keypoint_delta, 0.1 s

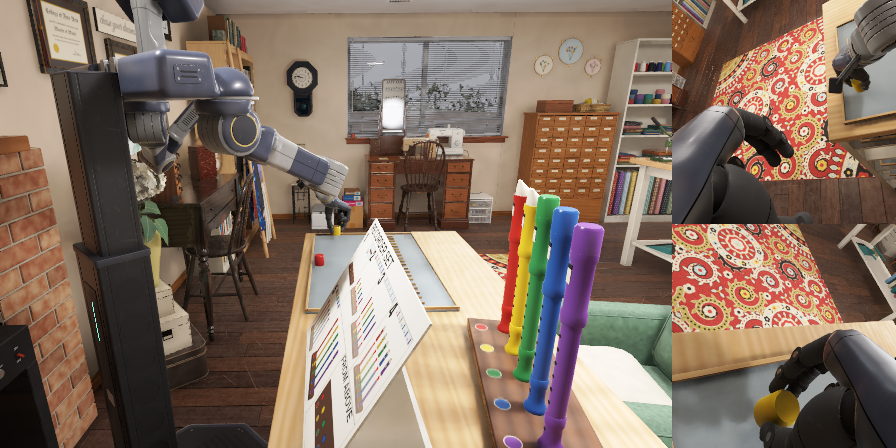R -3 446 1433, 0 100 0, 70 0 72, 23, tips 16 26 124, 24 64 125, 6 65 126, -10 40 61, -21 39 55. L -301 168 1441, 0 100 0, -90 0 -44, 50, tips 15 -15 124, 23 -79 126, 7 -79 125, -10 -41 66, -21 -39 59. Base. Camera 496, 0 29 96, 100 1 0

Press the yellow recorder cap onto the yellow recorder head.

R500473500510500511490500490t501517495i499491497m500490496r500500497l501501499 L500500500504500502496500498t500500500i500500500r500500499l500500500
